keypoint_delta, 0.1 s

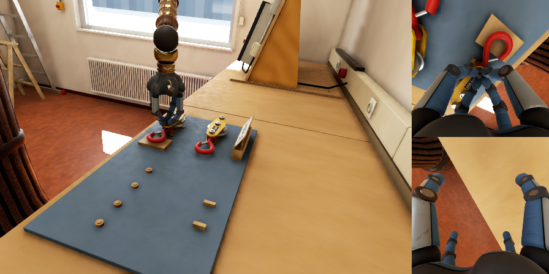R -424 164 -4, 1 100 -1, 2 -1 -100, 195, tips 0 -110 179, 109 0 179, 0 109 179, -109 0 179. L -116 388 847, 1 100 -1, -48 0 -88, 10, tips 0 17 178, 19 -2 176, -6 -13 175, -12 2 176. Base. Camera 1416, 4 47 88, 100 -8 0

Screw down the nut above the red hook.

R501500500i500500500m500500500 L501506499504499509496499492t499477485i473506482m516519488r523499484 B500500500
